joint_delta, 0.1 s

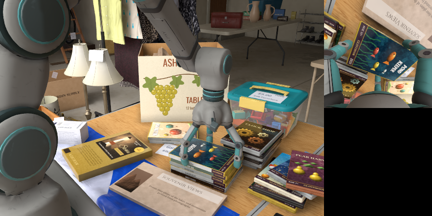R joints -15 20 23 91 0 46 -89, 565 71 73, 0 0 -100, -24 97 0, 152, tips 0 -87 179, 75 41 180, -75 42 179. Camera -41 -441 548, 58 72 -38, 77 -64 -2

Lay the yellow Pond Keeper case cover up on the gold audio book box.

R493477495512500516515485t500507501i488496501m512495501
